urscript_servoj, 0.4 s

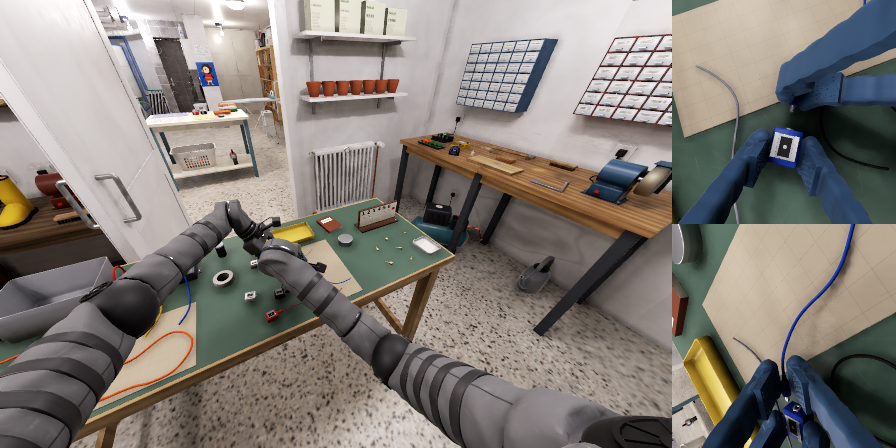R joints 38 -5 -38 84 23 -116 1, 672 -43 34, 63 -24 -74, -71 22 -67, 6. L joints 74 8 -70 36 -111 91 -114, 695 12 29, -4 -52 -86, -95 28 -12, 24. Camera 105 -22 594, 79 -20 -58, -25 -97 0
servoj([0.6690, -0.0805, -0.6707, 1.4740, 0.4008, -2.0222, 0.0109]) # right
rq_move(242) # right
servoj([1.2867, 0.1315, -1.2250, 0.6223, -1.9323, 1.5899, -1.9887]) # left
rq_move(206) # left

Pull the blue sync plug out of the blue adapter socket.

servoj([0.6590, -0.0770, -0.6345, 1.5333, 0.4219, -2.0803, -0.0063]) # right
rq_move(255) # right
servoj([1.2948, 0.0933, -1.2404, 0.5435, -1.9241, 1.6042, -2.0924]) # left
rq_move(165) # left
